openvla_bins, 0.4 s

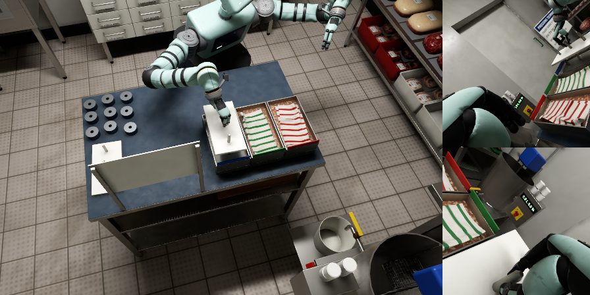R 11 -100 1262, 1 53 85, 49 74 -46, 0, tips 13 30 104, 13 49 105, 6 37 53. L 435 -428 1356, -13 81 57, 29 -52 80, 24, tips 12 -21 105, 18 -57 105, 4 -57 105. Base. Camera 2075, 0 -50 -87

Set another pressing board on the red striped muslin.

175 117 135 128 128 127 1 128 128 129 128 128 128 128 128 128 128 128 128 128 128 128 75 128 128 128 128 128 128 128 128 128 128 128 128
